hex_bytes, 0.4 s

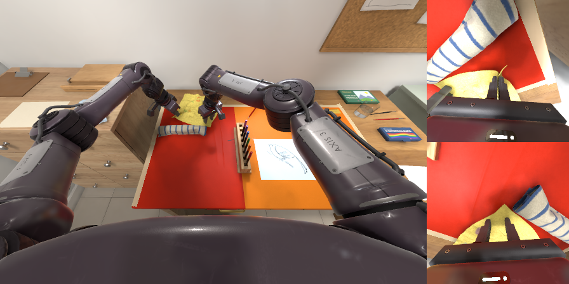R -26 567 524, -13 98 17, -80 0 -60, 30. L -196 551 551, 21 94 26, -77 0 64, 2. Base. Head 0 56. Camera 1334, 0 83 55, 100 0 0

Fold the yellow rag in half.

8157F983B800800800B958037FE7FA800800800FFF800800800800800
